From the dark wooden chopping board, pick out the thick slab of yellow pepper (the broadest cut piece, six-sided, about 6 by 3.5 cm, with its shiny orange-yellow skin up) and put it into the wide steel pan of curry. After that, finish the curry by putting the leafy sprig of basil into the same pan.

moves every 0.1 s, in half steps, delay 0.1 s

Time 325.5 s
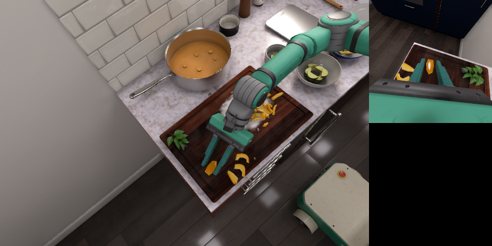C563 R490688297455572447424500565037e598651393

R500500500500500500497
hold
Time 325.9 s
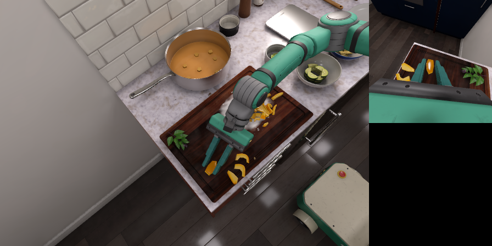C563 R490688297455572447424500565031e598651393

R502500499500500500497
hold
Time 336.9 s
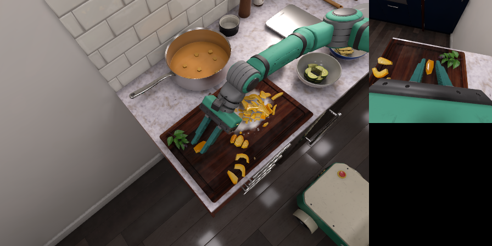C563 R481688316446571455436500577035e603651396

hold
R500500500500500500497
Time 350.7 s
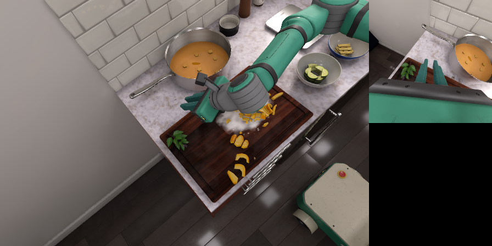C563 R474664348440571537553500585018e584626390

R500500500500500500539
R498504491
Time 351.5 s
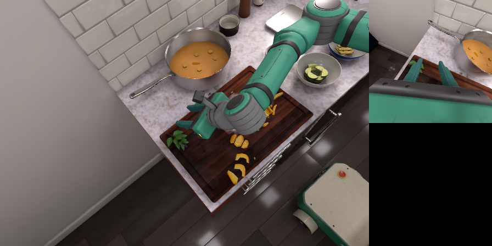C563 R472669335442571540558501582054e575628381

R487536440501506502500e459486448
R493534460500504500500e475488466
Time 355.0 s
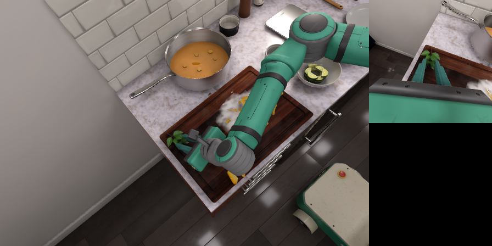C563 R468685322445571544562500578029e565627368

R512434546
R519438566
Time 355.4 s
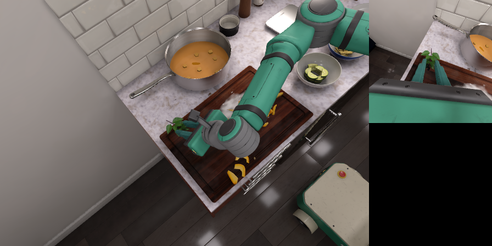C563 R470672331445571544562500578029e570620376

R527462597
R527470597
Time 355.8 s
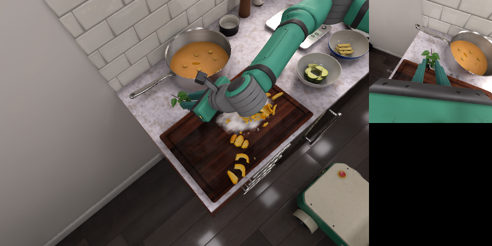C563 R476663352444571543562500578029e584616390

R528486601e569484549
R530492600499502498500
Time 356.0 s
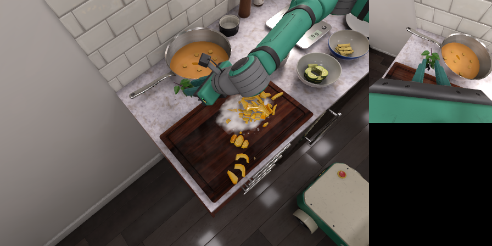C563 R479661363445571544562500578029e591614396

R530498600498502497500
R530506600498500497500
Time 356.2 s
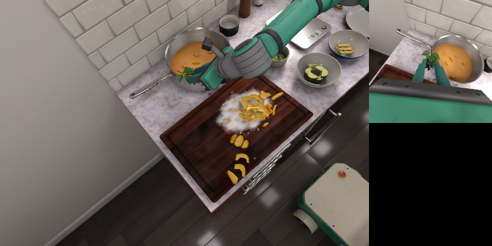C563 R483660374446572544562500578029e599613401

R527514597498500497500
R525532584498500497500
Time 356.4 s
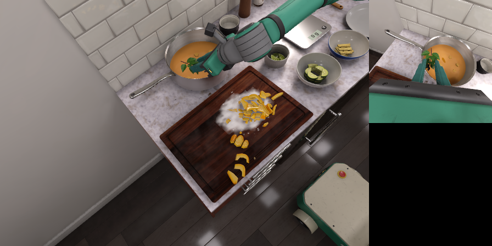C563 R486661385447573543562500578029e606613406

R520548570498500497500
R517562552
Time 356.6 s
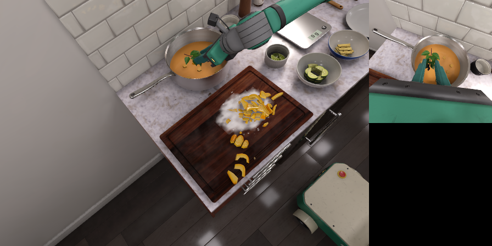C563 R489665397448574542562500578029e615617409

R512572536498500497500
R507564522
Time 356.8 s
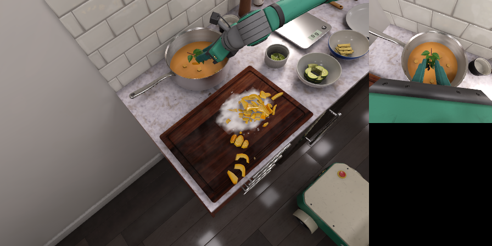C563 R491671401448575541562500578029e616619410

R504550512
R502538506
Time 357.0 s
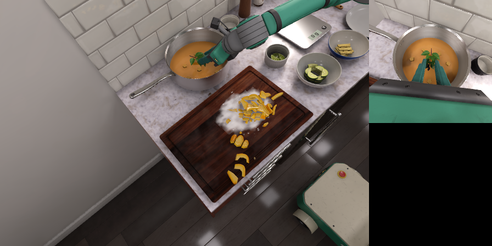C563 R491678404449576541562500578029e618624410

R501528504
R501516502
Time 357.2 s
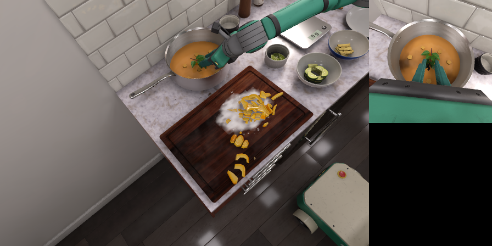C563 R492683404449576541562500578029e618626410

hold
hold
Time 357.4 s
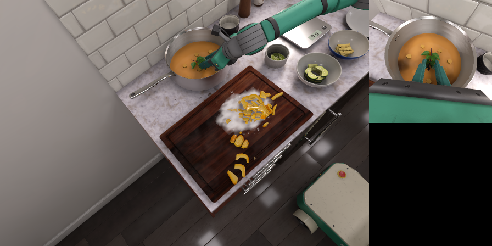C563 R492685405449576541562500578029e619628410

hold
R500500500500500500523
hold
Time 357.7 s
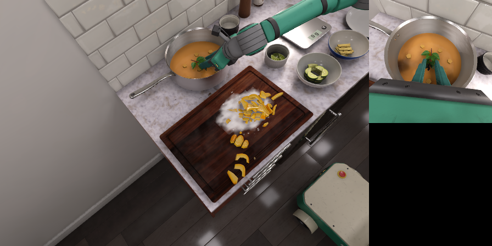C563 R492685405449576541562500578029e619628410

hold
hold
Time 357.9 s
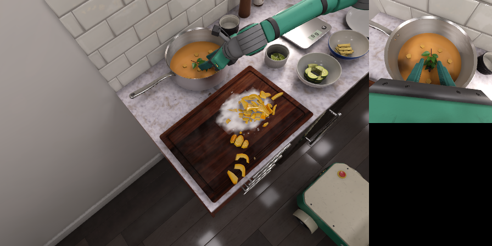C563 R492685405449576541562500578052e619628410

R502490499
R503474498e500478503
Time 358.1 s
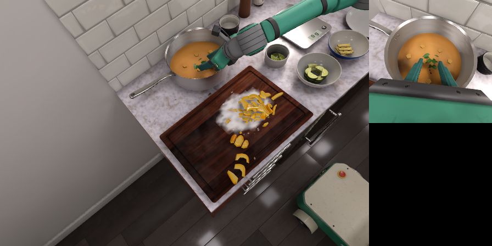C563 R492685405449576541562500578052e619628410

R506450495
R508424491
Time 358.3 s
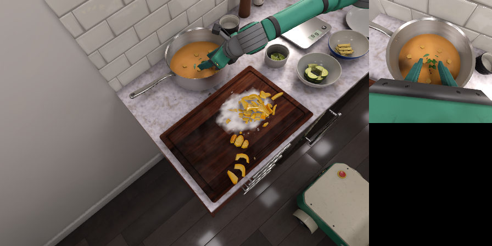C563 R492681404449576541562500578052e619623411

R515406486
R524400482
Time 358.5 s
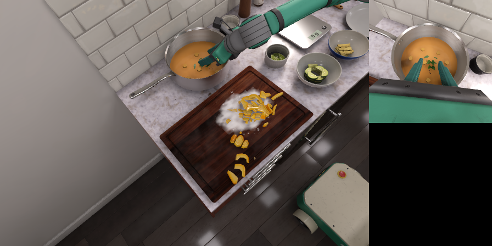C563 R493674404449576541562500578052e619621411

R536406471501500502540
R552420459504500505540
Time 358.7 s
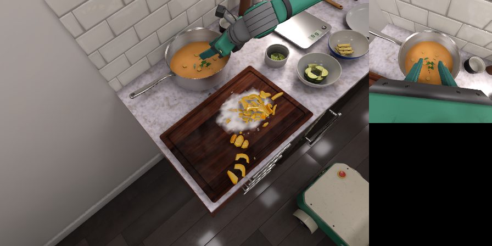C563 R496663402449576541562500578052e621615412

R561434452505500506540
R563442451505500506536e533462508
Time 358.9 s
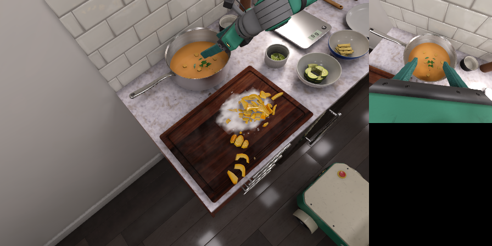C563 R501654397447574542562500578092e624610413

R555456457
R539470469501500502500
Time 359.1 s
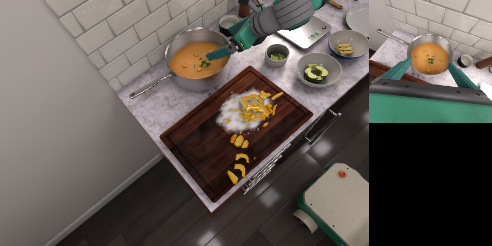C563 R508647392445572543562500578128e628606413

R521484482501500502500
hold
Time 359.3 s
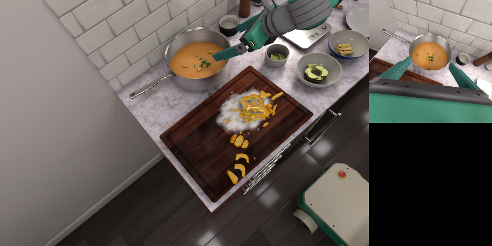C563 R513644388445571544562500578128e630604414

hold
hold
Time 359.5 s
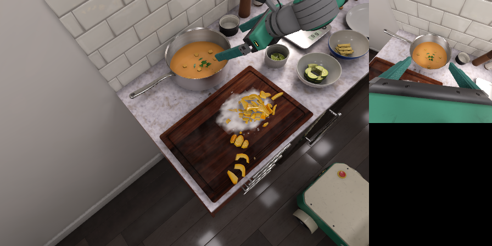C563 R514643387444570544562500578128e630603414

hold
hold
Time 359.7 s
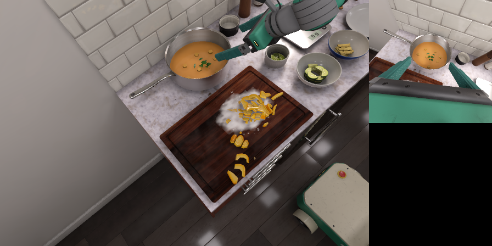C563 R514643387444571544562500578128e630603414

hold
hold
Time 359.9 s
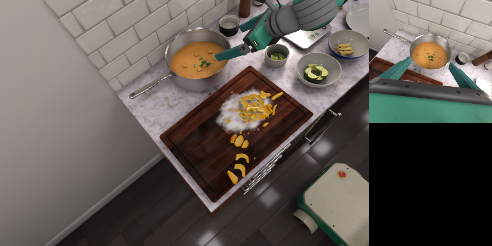C563 R514643387444571544562500578128e630603414

hold
hold
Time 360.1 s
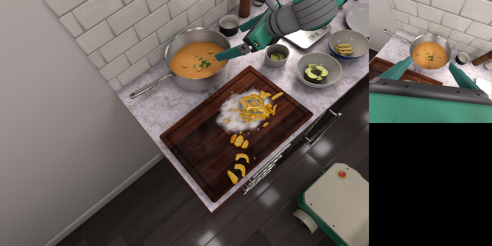C563 R514643387444571544562500578128e630603414

hold
hold
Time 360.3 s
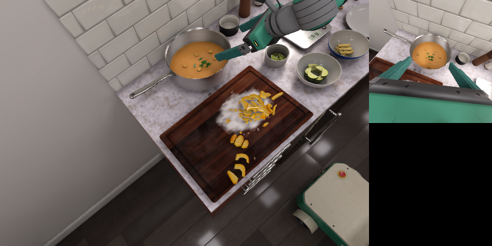C563 R514643387444571544562500578128e630603414

hold
hold
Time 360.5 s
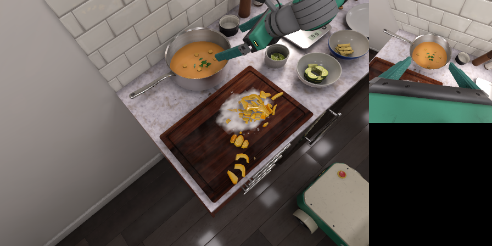C563 R514643387444571544562500578128e630603414

done
